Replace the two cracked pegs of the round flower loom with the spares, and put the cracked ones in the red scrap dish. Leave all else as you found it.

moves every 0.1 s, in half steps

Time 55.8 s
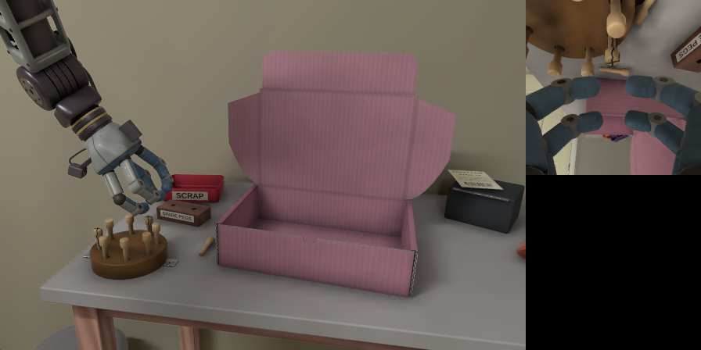C518 R457563410560580497506500600021t518482631i518518630m482518630r482482630e423440352

hold
hold
R502516499498500501500
R502530499
R502534499
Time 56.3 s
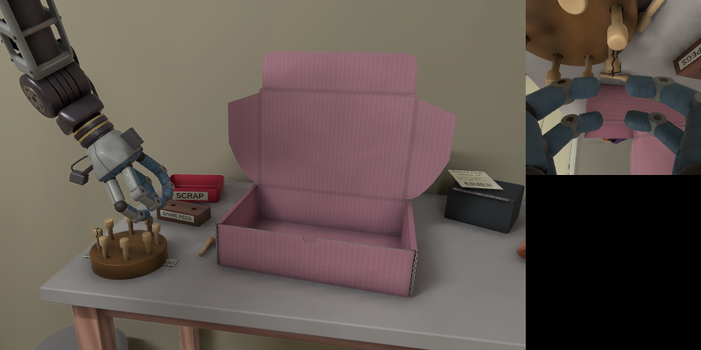C518 R458567409560580496506501600021t518482631i518518630m482518630r482482630e423441354

R499526498
R500518500
R500512500
hold
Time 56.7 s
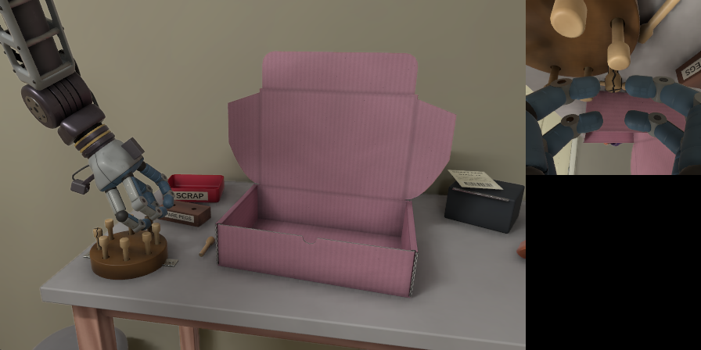C518 R458570409560580496506501600021t518482631i518518630m482518630r482482630e423443358

hold
hold
R500502500t500502500i500498500m500498500r500501500
Rt500505500i500495500m500495500r500505500
R500502500t500505500
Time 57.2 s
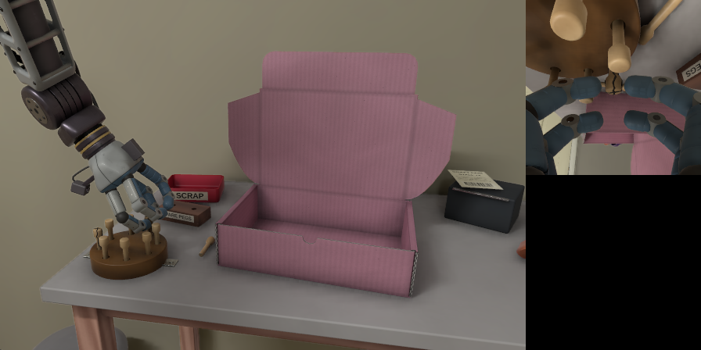C518 R458571409560580496506501600017t518484631i518517630m482517630r482483630e423443358

Rt500504500i500495500m500495500
Rt500503500i500498500m500495500r500505500
Rt500501500i500501500m500495500
Rt500498499m500495500r500505500
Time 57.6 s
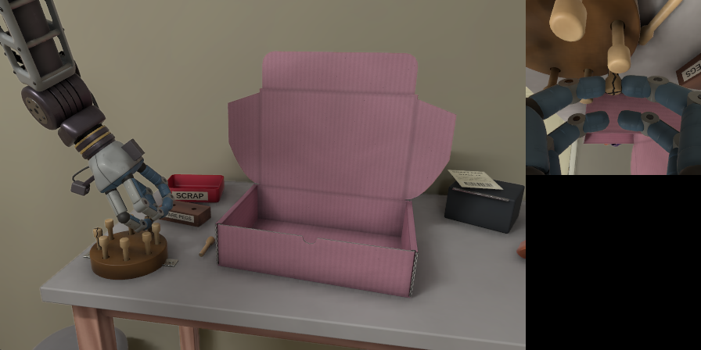C518 R458571409560580496506500600011t518487631i518514631m482511631r482489630e423443358

Rm500495500r500505500
Rt500498500m500495500r500505500
Ri500499500r500505500
R500496500t500505498i500493496m500494496r500505496
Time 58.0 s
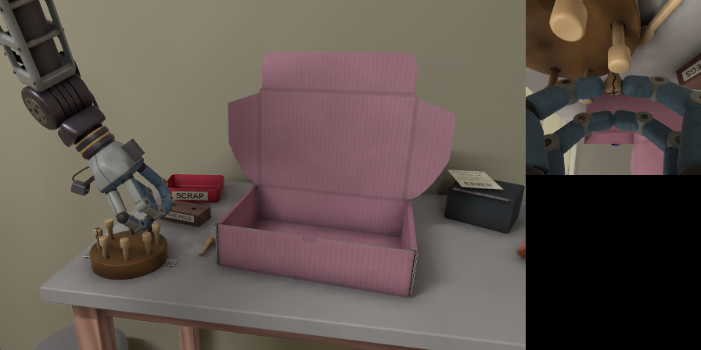C518 R458571409560580496506500600014t518485631i518515631m482506631r482493631e423443358

R500488500t500514493i500481489m500483487r500516488
R500482500t500520487i500473480m500474477r500525478
R500478500t500519486i500472478m500473476r500526477
R499472498t500520486i500470477m500473477r500527478
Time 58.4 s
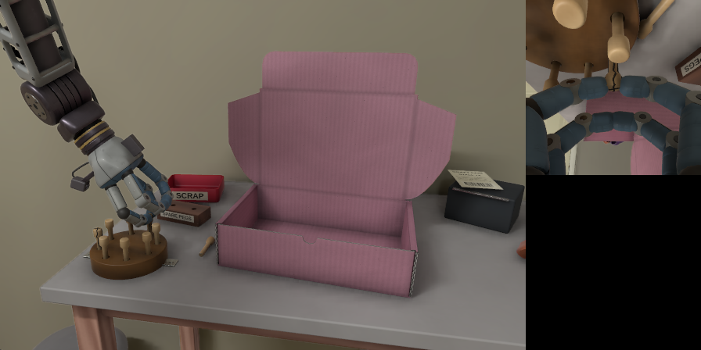C518 R458568409560580496506501600008t518489630i518513630m482505629r482494629e423442356

R499466498t500520485i500470476
R498456501
R498456501
R498472501
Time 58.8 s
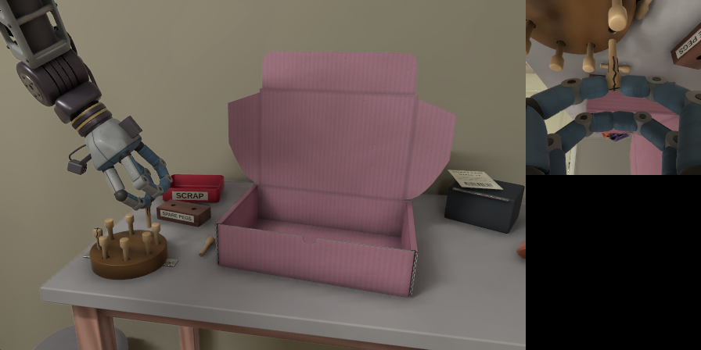C518 R458560409560580496506500600008t518489631i518513631m482505629r482495629e423439350

R500490500
R502504499
hold
hold
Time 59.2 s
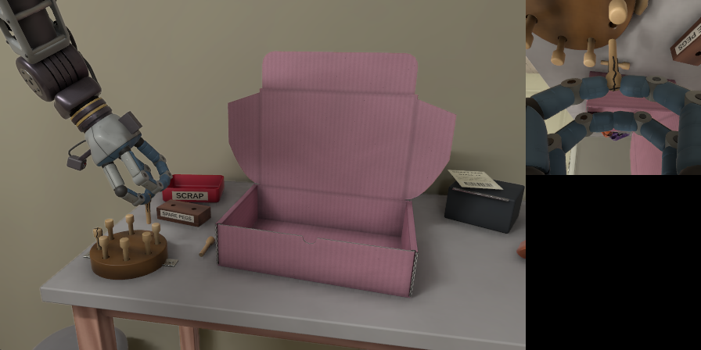C518 R458560409560580496506501600008t518489631i518513631m482505629r482495629e423438349

R502474516504504505500t500518486i500471478m500474479r500526480
R504454539506508511500t500515489i500476483m500478484r500521485
R506456570507514519500t500511493i500481488m500483489r500517490
R508480597505516526500t500509494i500484490m500486491r500513492
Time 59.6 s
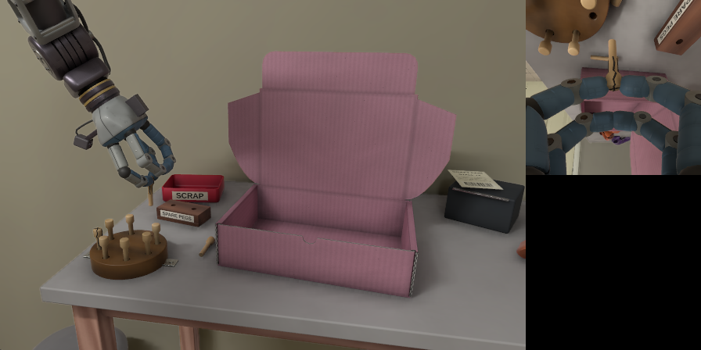C518 R458553417554584496511498599008t518489631i518513631m482505630r482495630e425438348

R511498613504518528500t500507495i500487492m500489493r500511493
R510508615505516530500t500506496i500489493m500490494r500509495
R510514614507516530500t500505497i500490494m500491495r500508496
R509514612509518531500i500491495m500492495r500507496
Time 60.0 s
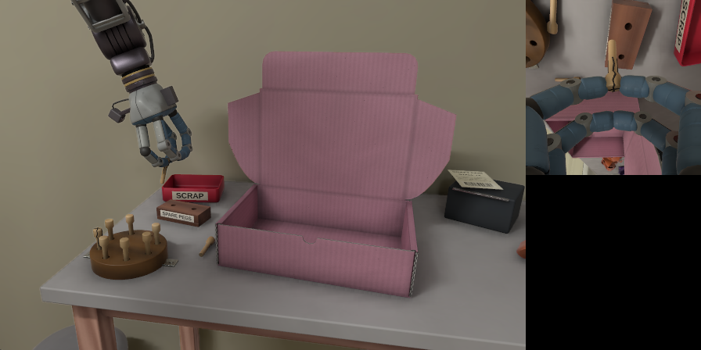C518 R460554440534594493524498597008t518489631i518513631m482505630r482494630e431446364

R510516614511518530500i500492496m500493496
R509518612511516530500t500504498r500506497
R507526606511516530500
R506536598510514528500i500493496m500493496
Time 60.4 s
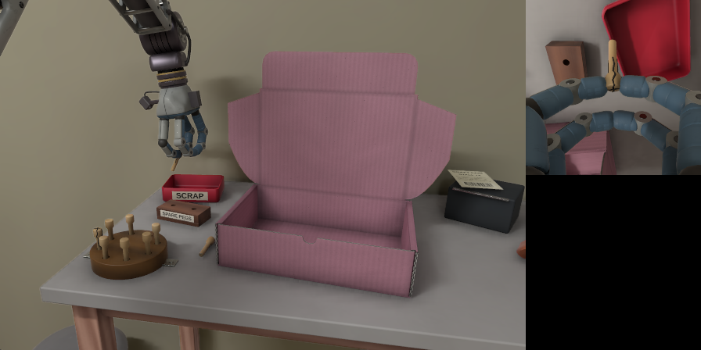C518 R461558463513599497536498593008t518488631i518513631m482505631r482494630e438459379

R506542574506512523500
R505540547504508518500m500494497
R503524520
R500510506r500506497
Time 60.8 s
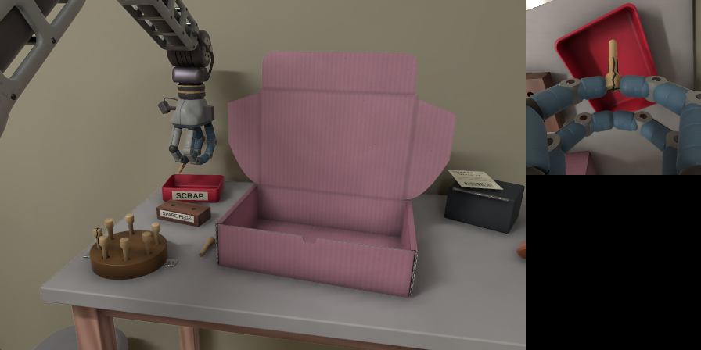C518 R462566474500600500542500591008t518488631i518513631m482505631r482494630e443469388

hold
hold
R500522500i500493497
R499544503
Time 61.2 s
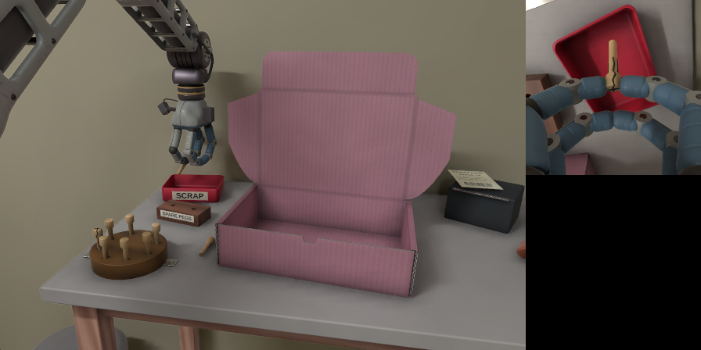C518 R462567474500600501542499591008t518488631i518513631m482505631r482494631e443469388

R499550503
R500534500
R500520500
R500514500
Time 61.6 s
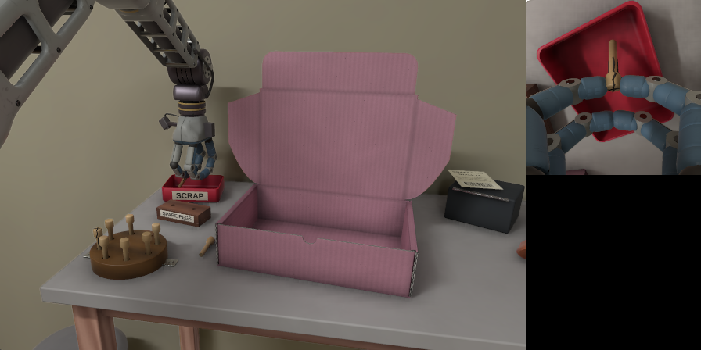C518 R462575474500600500542500591009t518488631i518513631m482505631r482494631e443472390

hold
hold
hold
R500502500t500503498i500495497m500495497r500504497
Rt500501499i500498499m500498499r500502499
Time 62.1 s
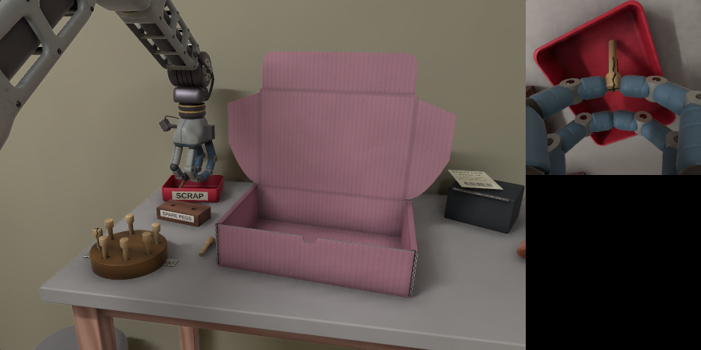C518 R462576474500600500542499591009t518488631i518513631m482505631r482494631e443473391

Rt500499500i500501500m500501500r500499500
hold
Rt500499500i500501500m500501500
Rt500499500i500501500m500501500r500499500
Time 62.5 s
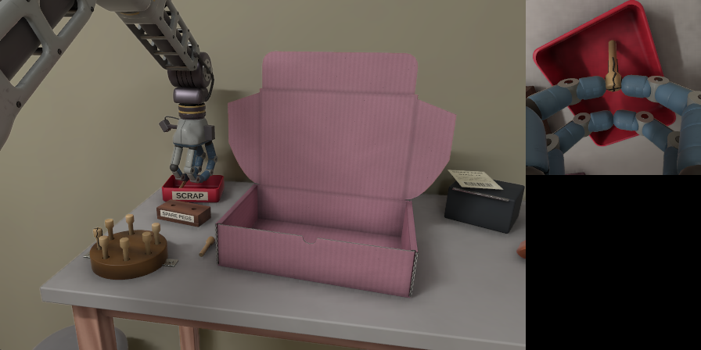C518 R462576474500600500542500591012t518487631i518514631m482507631r482492631e443473391

R500488500t500497500i500503500m500503500r500497500
R500476500t500494499i500506499m500508499r500492499
R500478500m500510499r500491499
Rt500497500i500503500r500492500
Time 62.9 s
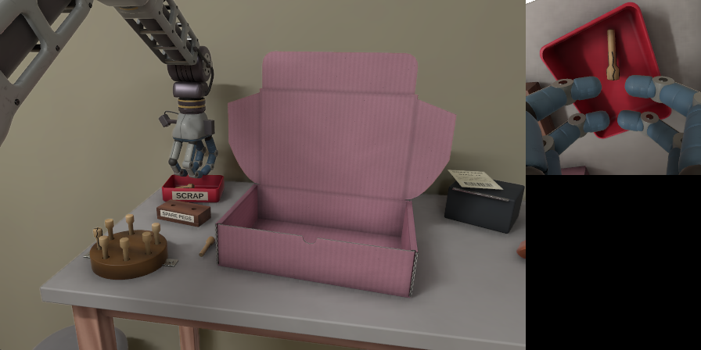C518 R462573474500600501542499591021t518482630i518519631m482513631r482487630e443471390

Rt500500501i500499500
Rt500501500
Rt500501500
R499498498
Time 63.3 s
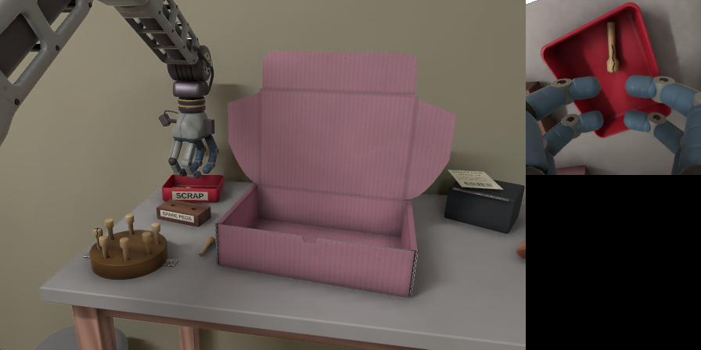C518 R462573474500600500542500591021t518482631i518518631m482518631r482482631e443471390

R496486484497504497500
R490472466495510493500
R482462439490516491500
R476464417487520488500
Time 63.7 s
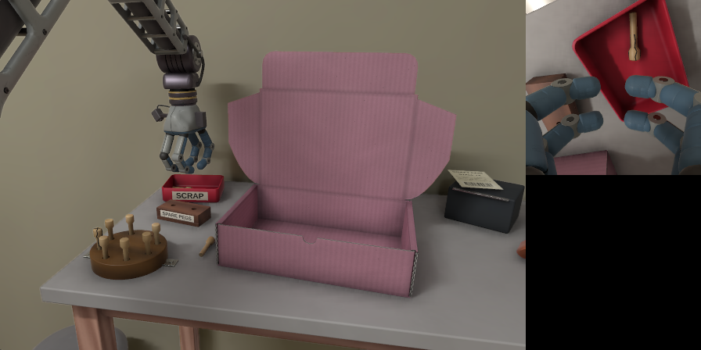C518 R459567465505600495549502587020t518482631i518518631m482518631r482482631e441465385

R473470403482522485500
R471478398479522484500
R470484396479522482500
R470484394479522482500
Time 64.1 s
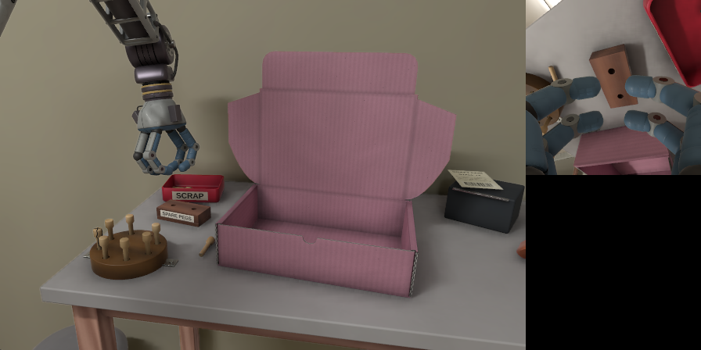C518 R453562444515597481563506578020t518482631i518518631m482518631r482482631e434455376

R470486394480522482500
R470486394480524482500
R468486395481524483500
R468486395483524483500
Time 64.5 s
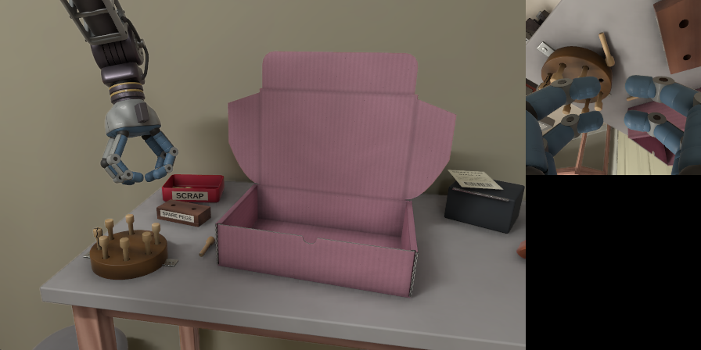C518 R447559422522591466575506565020t518482631i518518631m482518631r482482631e429448367

R467488393485524482500
R468494395485524482500
R471506402486522484500
R473518414486520484500
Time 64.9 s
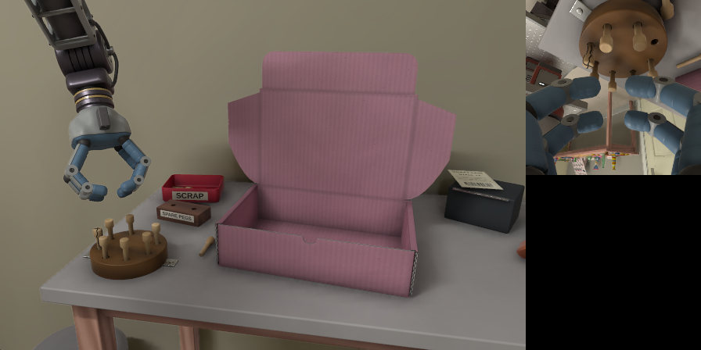C518 R440559401526585454585502552020t518482631i518518631m482518631r482482631e425443359

R479526437487514488500
R488526462490510491500
R496518484494506496500
R498508494
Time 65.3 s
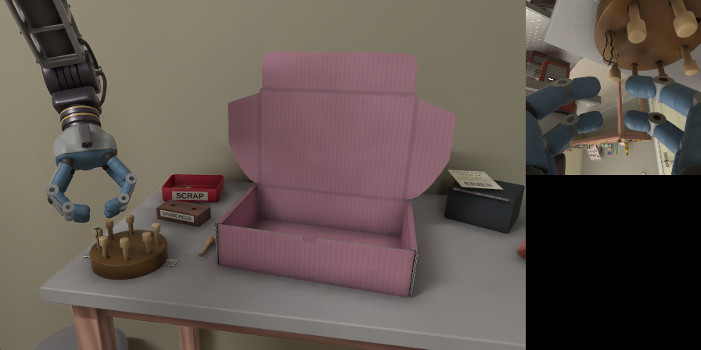C518 R438563393528580447589500546020t518482631i518518631m482518631r482482631e423444361

hold
hold
R498514501
R496530501
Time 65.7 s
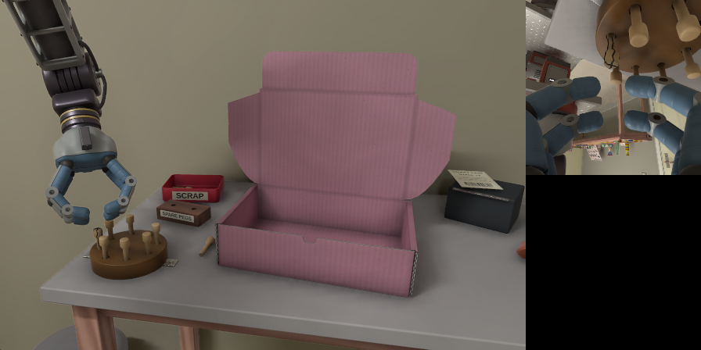C518 R438565393528580447589500546020t518482631i518518631m482518631r482482631e423445362

R498534501
R500526500
R500518500
R500512500
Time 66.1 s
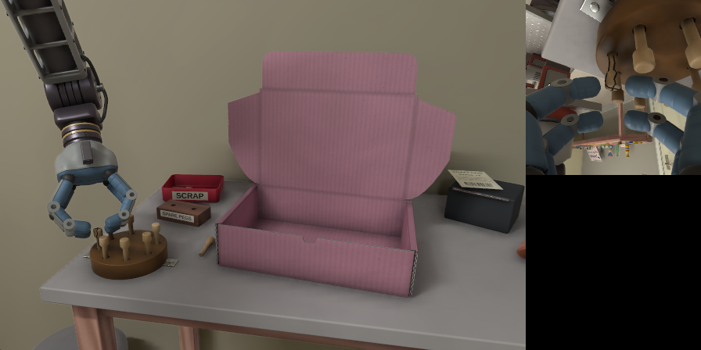C518 R437570393528580447589500546020t518482631i518518631m482518631r482482631e422447366

R500506500
hold
hold
R500502500t500502500i500498500m500498500r500502500
Rt500505500i500495500m500495500r500505500
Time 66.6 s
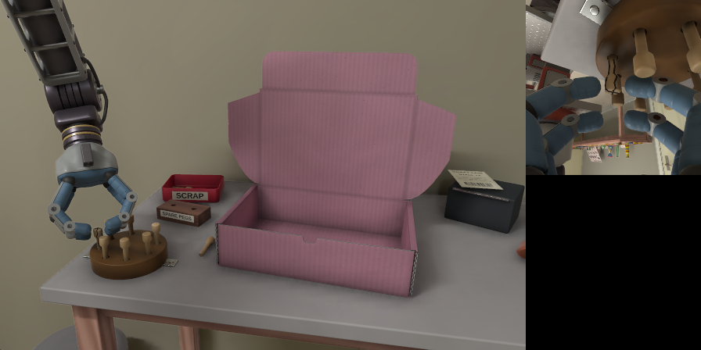C518 R438571393528580447589500546019t518483631i518517631m482517631r482483631e422448366

R500502500i500495500
Rt500504500i500495500m500495500r500505500
Rt500503500i500495500m500495500r500505500
Rt500498500i500500499m500495500r500505500
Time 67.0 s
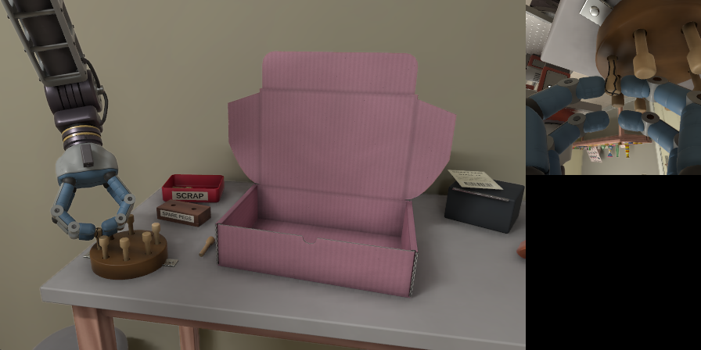C518 R438571393528580447589500546010t518487631i518513631m482511631r482489631e422448366

Ri500500499m500495500r500505500
Rm500495500r500505500
Rm500495500r500505500
Rt500509495i500488493m500490493r500510493
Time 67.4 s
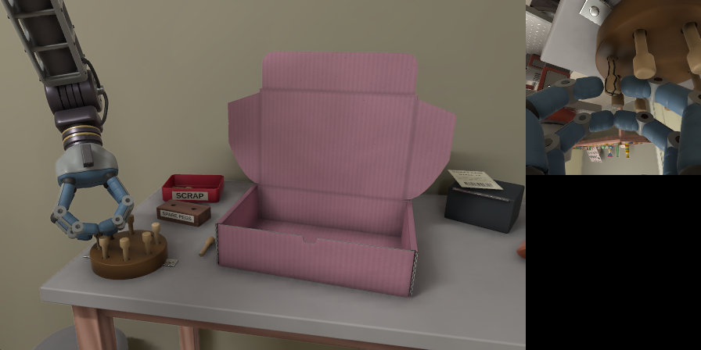C518 R438571393528580447589500546013t518485631i518514631m482506631r482493631e423448366

R500494500t500516490i500478485m500480484r500520484
R500488500t500521485i500471477m500474475r500526475
R500480500t500519487i500473479m500475477r500525477
R498476501t500519487i500471478m500473477r500527477
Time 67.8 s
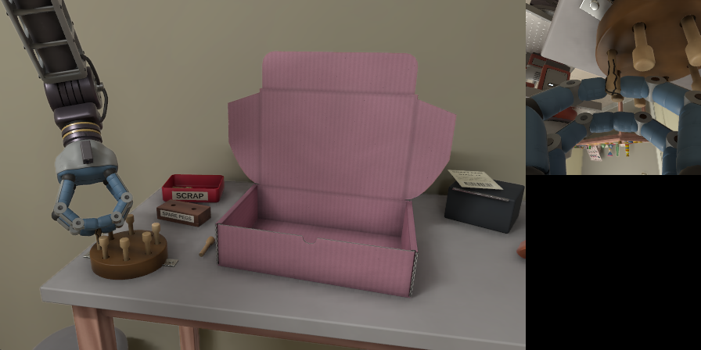C518 R438569393528580447589500546007t518489629i518512630m482505629r482495629e423447365

R498470501
R499462503
R499456503i500470476
R501460502
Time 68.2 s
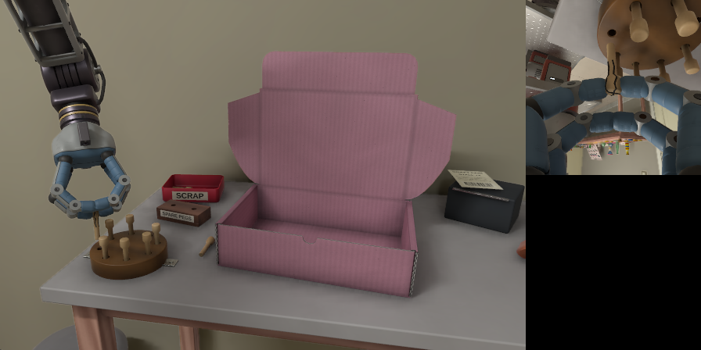C518 R437561393528580447589500546006t517489629i518512630m482505629r482495629e423444361

hold
R501496497t501517488i500472479m500476480r500525480
Rt501514491i500477484m500480485r500521485
Rt501510494i500482489m500485490r500516490
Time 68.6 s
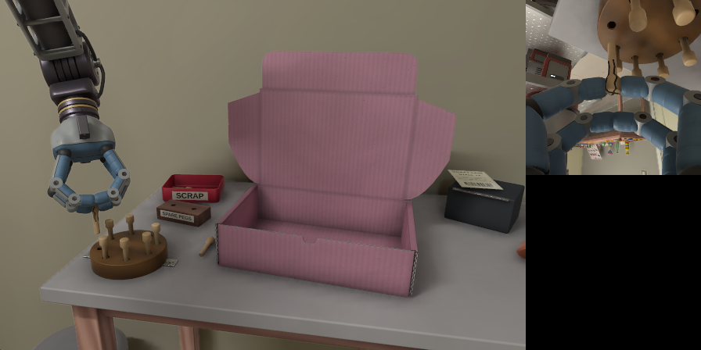C518 R438560393528580447589500546007t518489630i518512630m482505629r482495629e423443359

R501496502t500507497i500487493m500489494r500511494
R507478512501494504500t500505497i500489494m500492495r500508495
R514462527505488509500t500505498i500491496m500494497r500506497
R525462551509480514500t500504497i499493496m500495497r500505497
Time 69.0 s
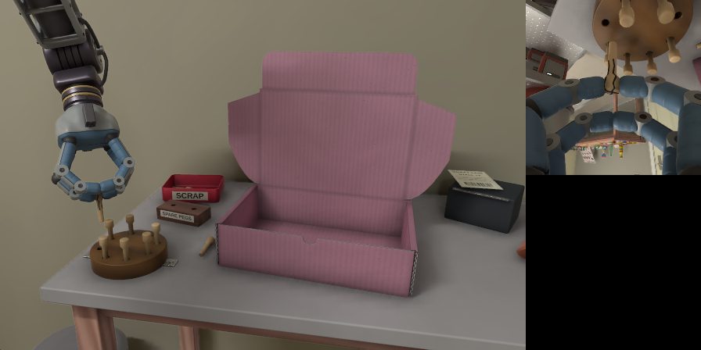C518 R439555397527582450586502551008t518487631i518511631m482505630r482494630e424442357

R534474569508472516500t500504498i499494497m500496498r500504498
R540486581507468519500i499495497m500497498
R541496583505468519500t500503498r500503498
R541504583506468517500i499495498m500497499
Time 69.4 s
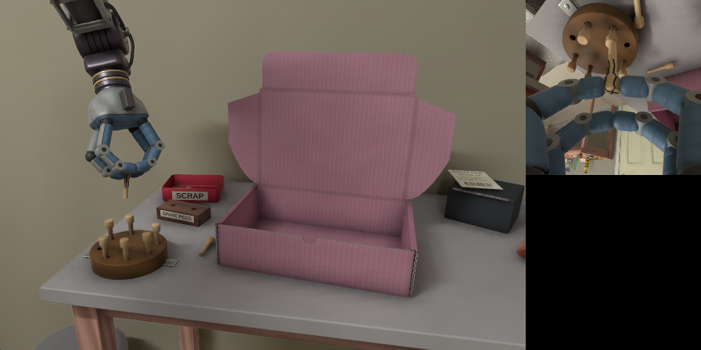C518 R448552413526588460572510569009t518487631i518512631m482506630r482494630e427443359

R539508584506468517500
R538508582508468516500t500503499m500497499r500503499
R539510584509468518500i499495498
R538508582511468517500
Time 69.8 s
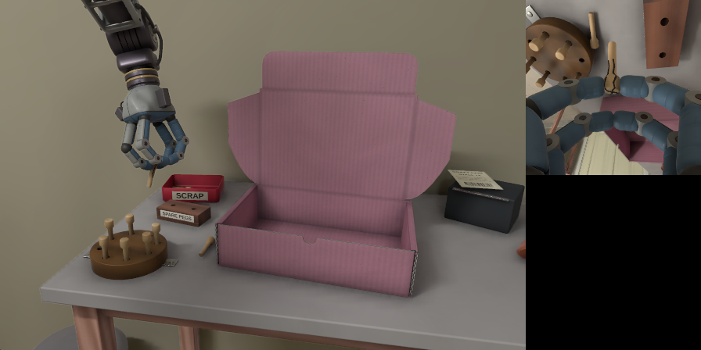C518 R456554431522593470553514584009t518487631i518512631m482506630r482493630e432448367

R538510582511468517500
R537508582513468517500
R537510584513468517500
R537510584513468517500
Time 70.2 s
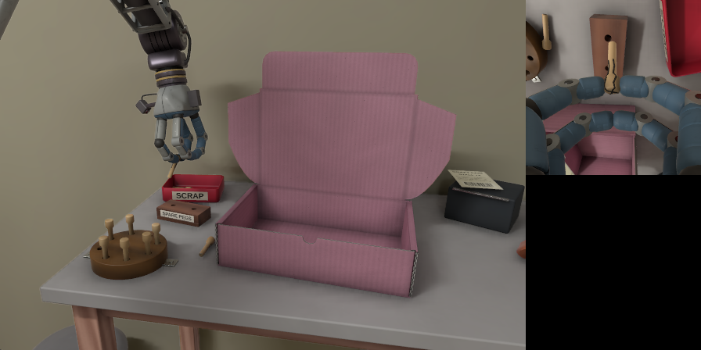C518 R464556448516597482531512594009t518487631i518512631m482506630r482493631e437454374

R537512582513468517500
R537512582514470514500
R537516582514470514500
R535524579512468515500
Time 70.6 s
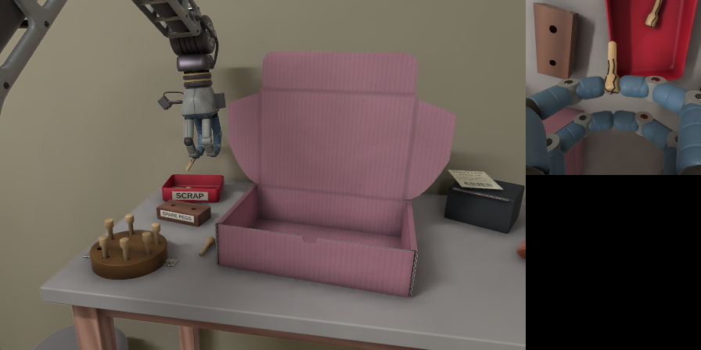C518 R472559465507600494508506599009t518487631i518512631m482506630r482493631e444463382

R531530574512468515500
R524534559509474512500
R517532541505482509500t500504498i499495497r500504498
R508522521504490505500t500503498i499495497r500503498
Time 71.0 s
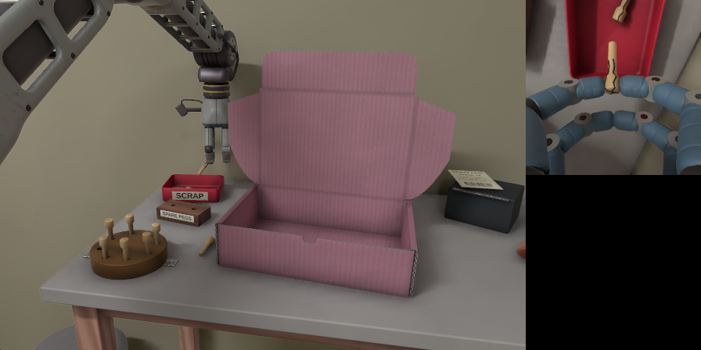C518 R476566476500600499491501600009t518487631i518512631m482506630r482494630e449474390

Ri499495497
hold
Ri499496498
R501504497
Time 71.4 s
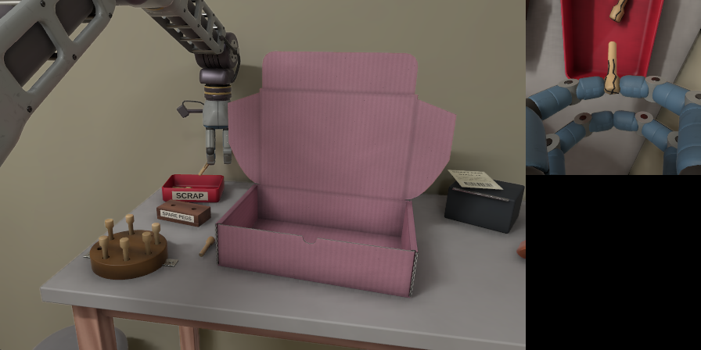C518 R476566477500600500491500600009t518487631i518512631m482506630r482493630e450475391

R501522497
R501542497
R500544500
R500532500
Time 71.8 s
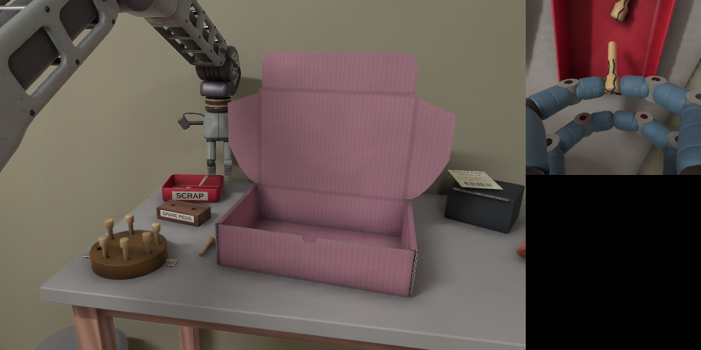C518 R476573476500600500491500600009t518487631i518512631m482506630r482493630e450477392

R500520500
R500514500
R500506500
hold
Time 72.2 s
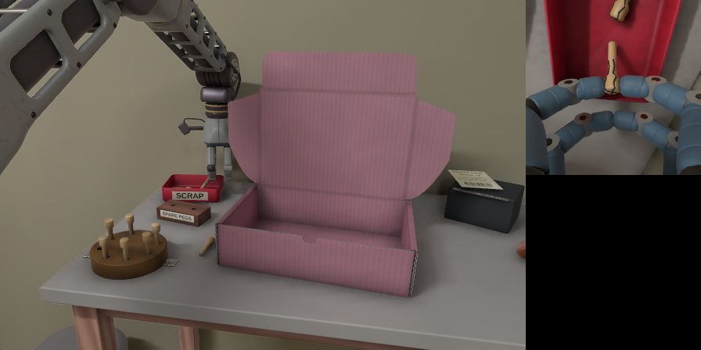C518 R476576476500600500491500600009t518487631i518512631m482506630r482493630e451478393

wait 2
R500502500t500502499i500498499m500499499r500501499
R500504500t500500499i500499500m500499500r500501500
Rt500499500i500501500m500501500r500499500
Rt500499500
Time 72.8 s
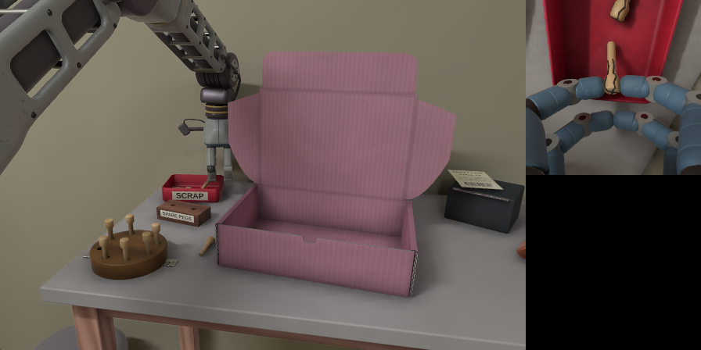C518 R476576476500600500491500600011t518486631i518513631m482507631r482493631e451478393

Rt500499500i500501500m500501500r500499500
R500498500t500498500i500501500m500502500r500498500
R500486500t500495500i500505500m500505500r500495500
R500476500t500495500i500506500m500510500r500491500
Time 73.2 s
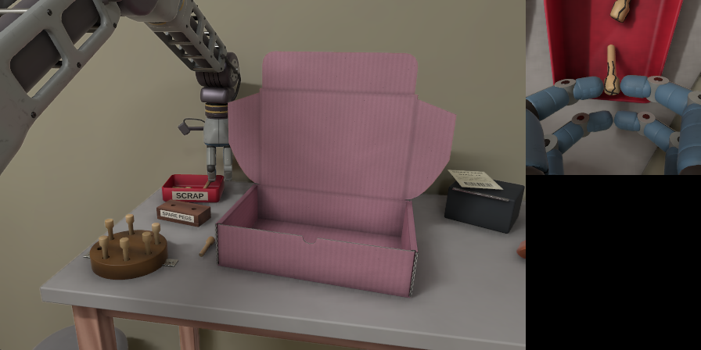C518 R476575476500600500491500600015t518484631i518515631m482509631r482491631e451477392

R500478500t500497500i500504500
Rt500500499i500501500r500494500
Rt500501500
hold
